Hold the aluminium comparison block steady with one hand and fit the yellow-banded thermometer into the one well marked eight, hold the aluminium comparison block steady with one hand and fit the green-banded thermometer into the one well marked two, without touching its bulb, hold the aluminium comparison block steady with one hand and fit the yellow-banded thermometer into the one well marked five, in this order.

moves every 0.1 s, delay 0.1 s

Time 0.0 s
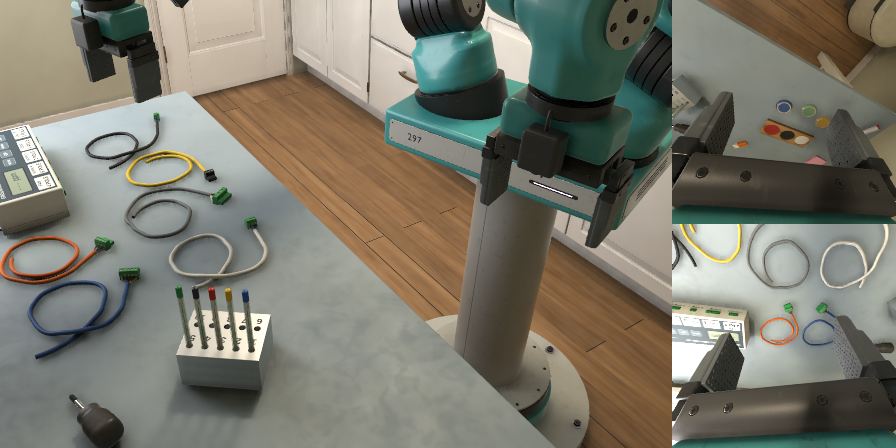C536 R426595458500600499577499436094 L547591374500600500577500436094

hold
R501500498500501499500 L498501500501499500500
R502500496500503498500 L496502501503497501500
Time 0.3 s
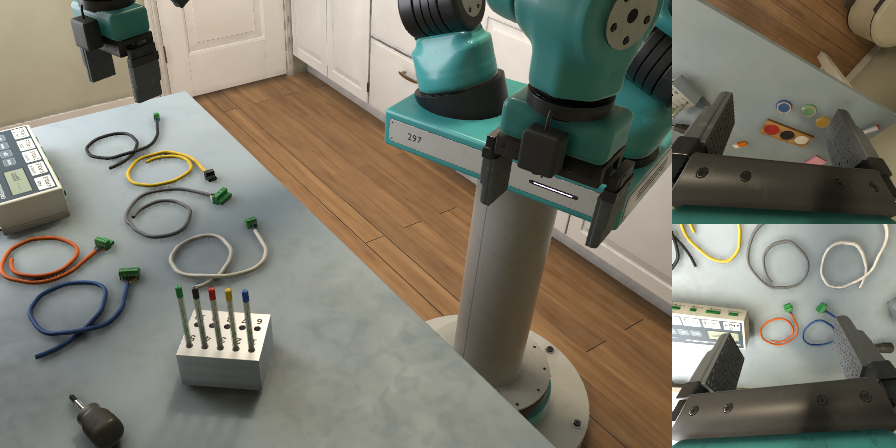C536 R426595458500600499577499436094 L547591374500600500577500436094

R503500493500505497500 L494504502505494502500
R504500490501507496500 L493506503506491503500
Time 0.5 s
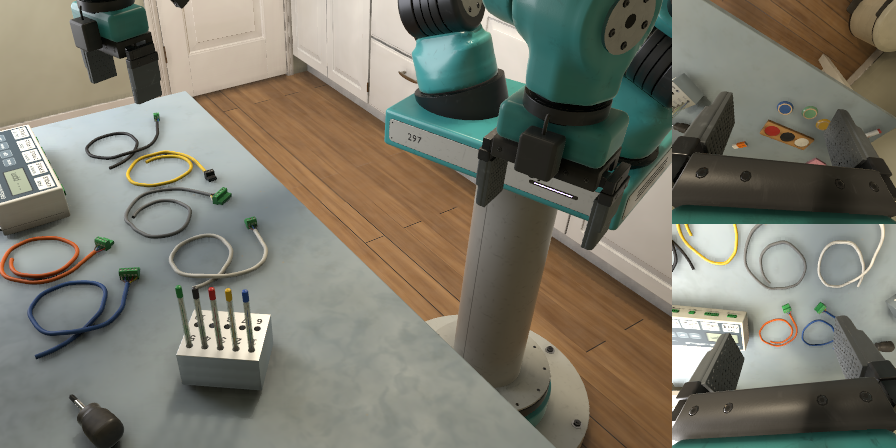C536 R427595457502600499575498434094 L545592374499600503579503439094

R505500486501509495500 L490508503508488503500
R507500484501511494500 L487508503511486504500
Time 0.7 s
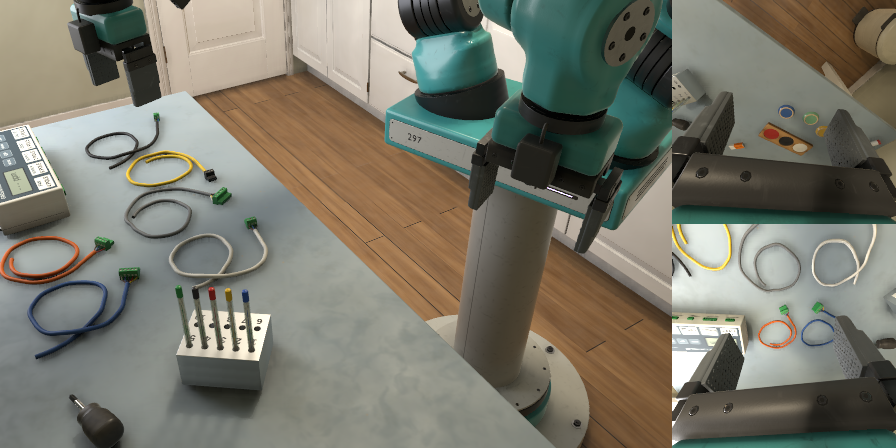C536 R428595455505600500571496430094 L544593375496600508583507445094

R508500481501512493500 L485510504512486505500
R509500478500512493500 L484511505511485505500
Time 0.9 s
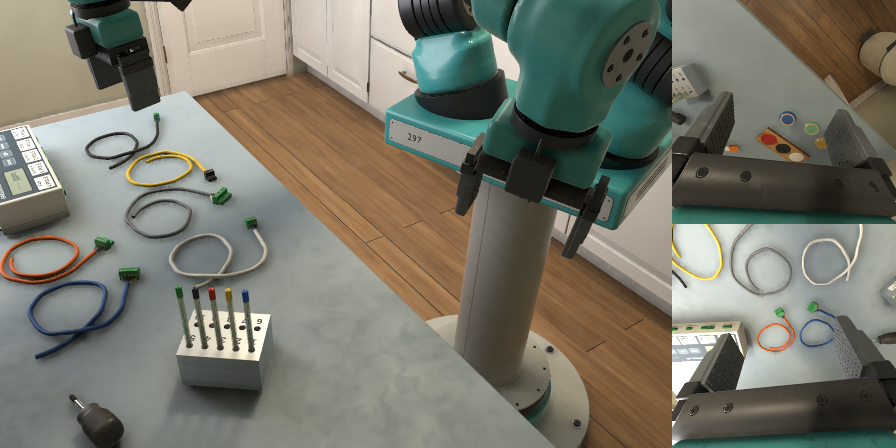C536 R429595451510599500564493424094 L541595375492598516588514456094

R510500476500512493500 L482512505511485505500
R510500475501512493500 L481513505512486505500
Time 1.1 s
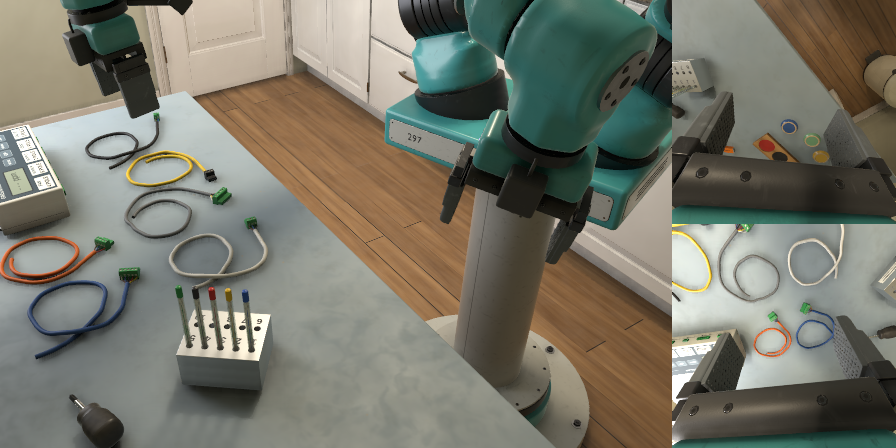C536 R431595446515599499556490418094 L537598377486596523592521468094

R510501475501512493500 L481514505512486505500
R510500475500512493500 L481513504511485505500
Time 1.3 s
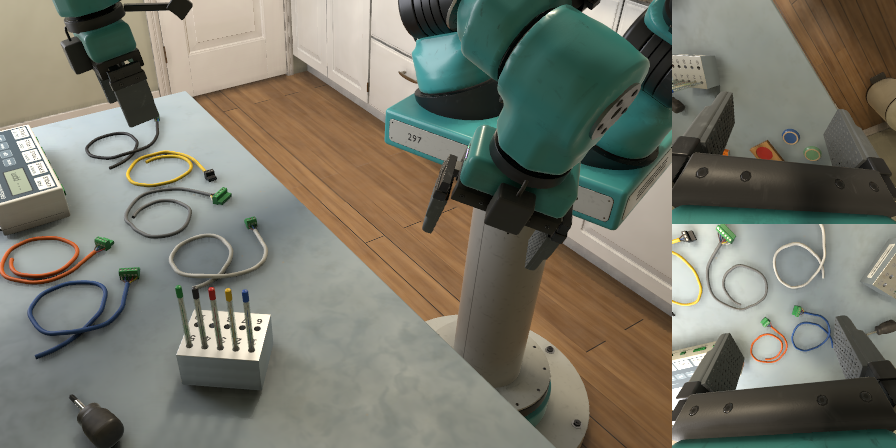C536 R433595440520598498548488413094 L533601378480593529594527480094

R511500474500512493500 L480513504511485504500
R511501475501511493500 L480512504512485504500
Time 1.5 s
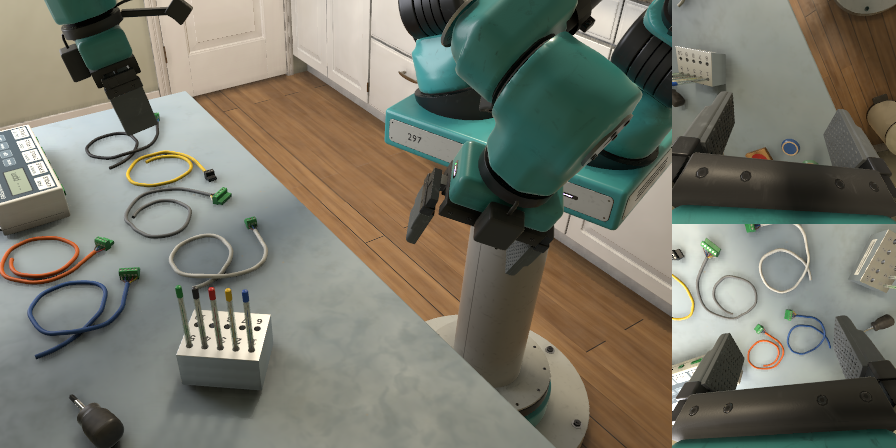C536 R436595435525597496539486409094 L528604379473590534595531493094

R510501475501511493500 L480513504512485505500
R510501475500512493500 L481513503511485505500
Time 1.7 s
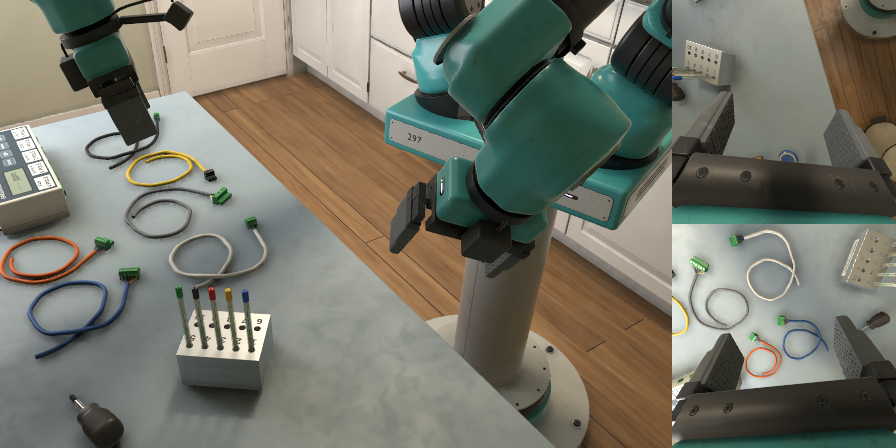C536 R438595429530595495531485406094 L524606380466586539594534507094

R510501475500512493500 L481513504511485505500
R511501475501512493500 L481512504511485505500
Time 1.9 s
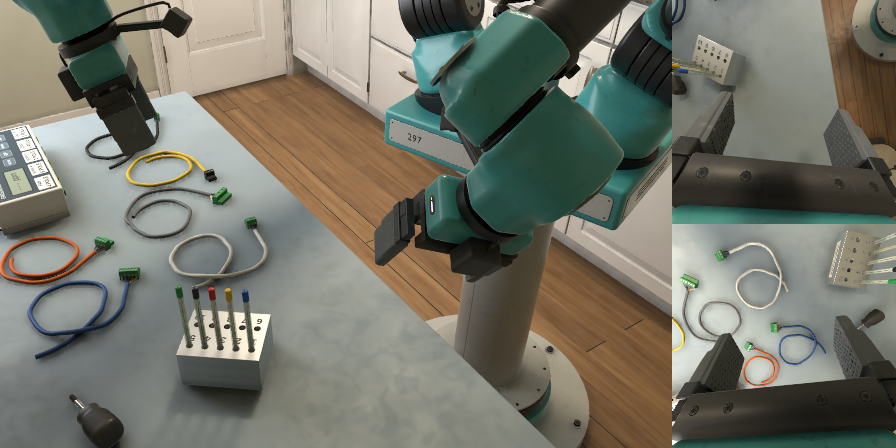C536 R440595424534594492521484404094 L520609380459581541591536520094

R511502474501512494500 L481513503511485505500
R511502474500512494500 L481513502511485505500
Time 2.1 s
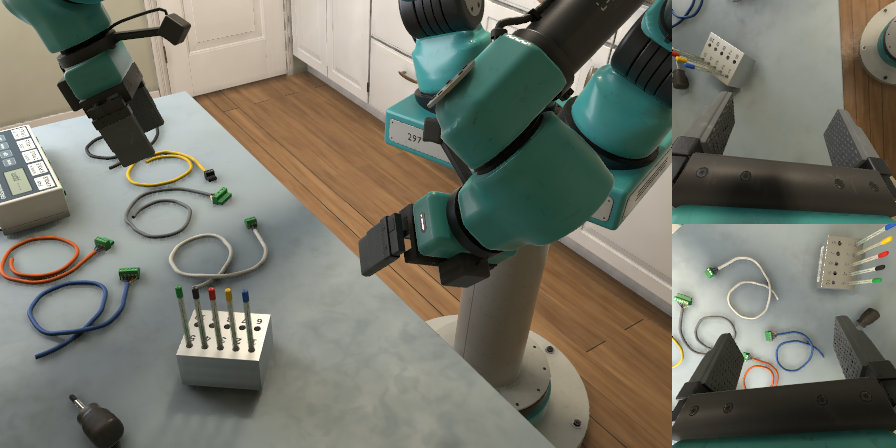C536 R443595418538592490511484402094 L515612381451576543587537533094

R510502474500512493500 L481513502512485505500
R510502476500512493500 L481512502512485505500
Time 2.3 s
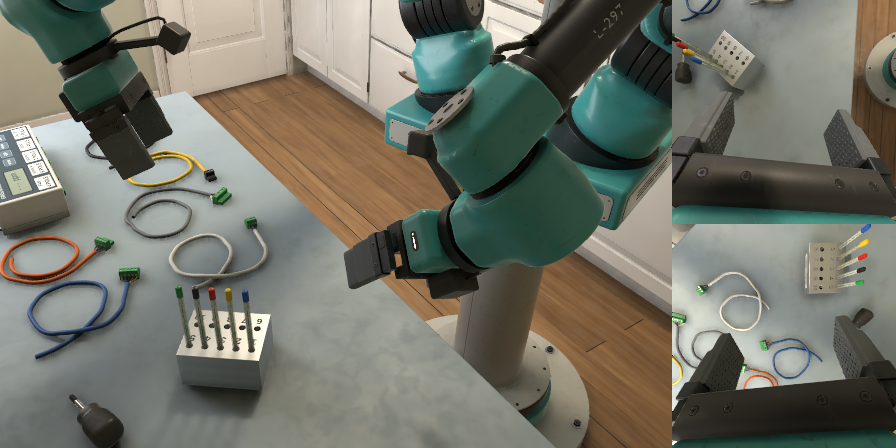C536 R445595412542590486501484401094 L511615382443570543581537546094

R511503475501512493500 L481513503511486505500
R511503475501512493500 L482513503511486505500
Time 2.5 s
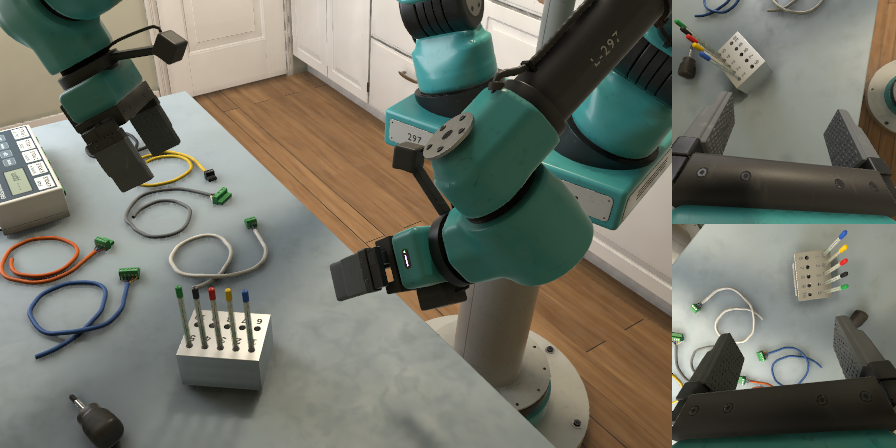C536 R447596407545588483492485402094 L507618382436564542573535558094

R511505474500512493500 L482514502512485505500
R511504475500512493500 L482514501511485505500
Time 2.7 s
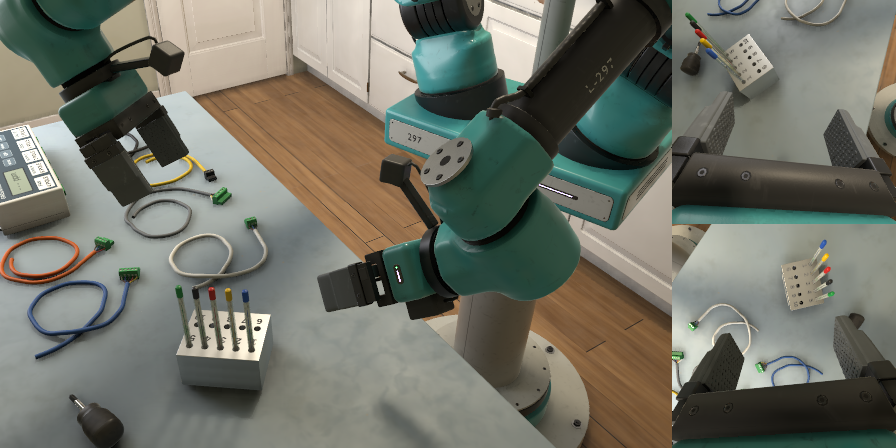C536 R450597401548585479482487403094 L503621383429558540565532569094

R511505476500512493500 L482514501511485505500
R512506476500512493500 L482514502511485505500
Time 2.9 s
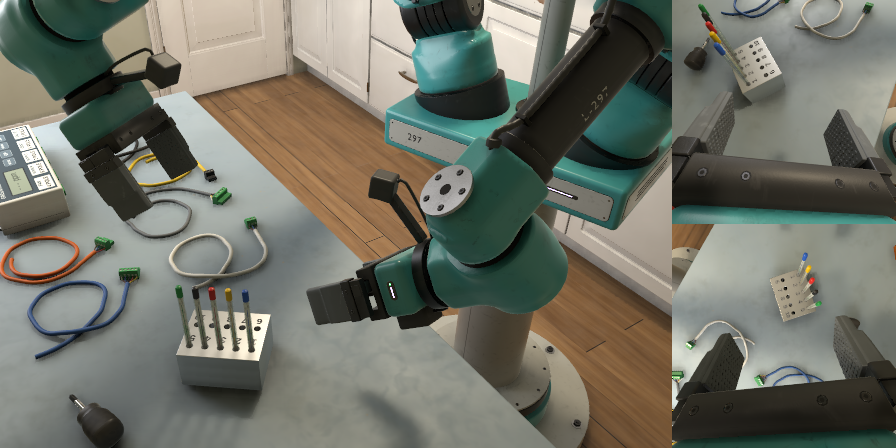C536 R452598396550583475472488405094 L499624383423553536556528578094

R512507477501512493500 L482513501511485505500
R511508478501512493500 L483513500512485505500
